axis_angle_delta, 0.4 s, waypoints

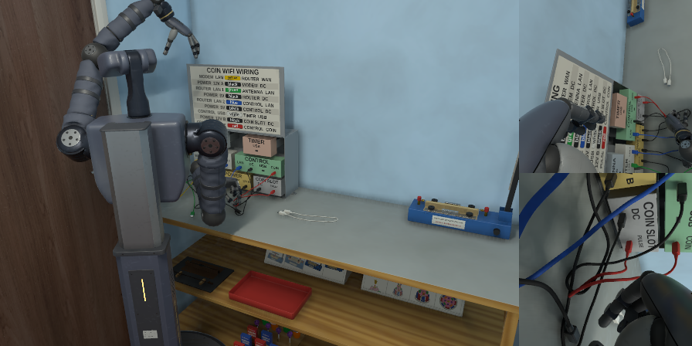R 420 -277 811, -50 -45 -74, 67 -74 0, 7, tips 15 31 124, 16 63 125, 6 43 74, -11 40 66, -21 39 59. L 423 -93 1450, 15 16 -97, -13 98 15, 96, tips 15 12 123, 21 -106 124, 4 -106 125, -13 -107 122, -28 -104 102. Base. Camera -1350 -373 1599, 94 -1 -35, -2 -100 -3

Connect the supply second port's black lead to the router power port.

right position: -0.5 -0.3 -3.3; rotation: 0.66 -0.73 0.17 3.8; gripper: 1.0; thumb: 0.0 -0.2 0.0; index: -0.1 0.2 0.1; middle: 0.0 0.0 0.0; ring: 0.1 0.0 0.0; little: 0.0 0.0 0.1
left position: 0.0 0.0 0.0; thumb: 0.0 0.0 0.0; index: 0.0 0.0 0.0; middle: 0.0 0.0 0.0
base: 0.0 0.0 0.0
